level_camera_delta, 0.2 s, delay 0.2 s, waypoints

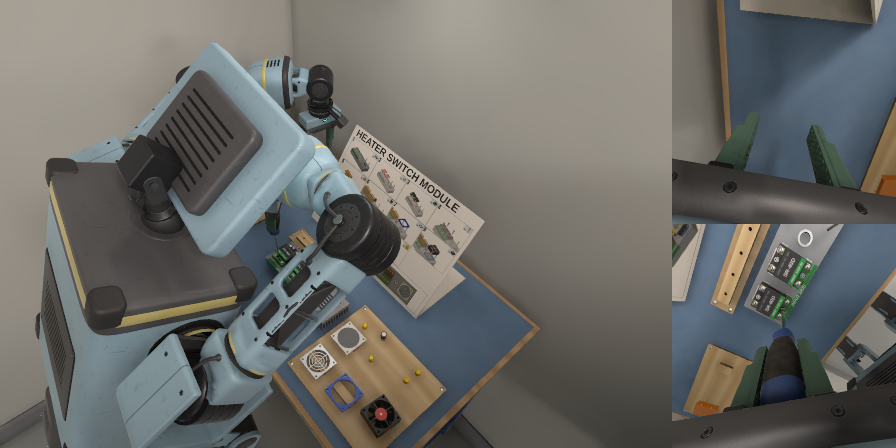R -115 775 659, -5 100 1, -15 1 -99, 29. L -16 847 1014, 1 100 0, -85 1 -52, 51. Base. Camera 973, 3 76 64, 100 -4 0

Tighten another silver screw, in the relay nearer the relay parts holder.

R499504501500537500471 L500499500 B500501500
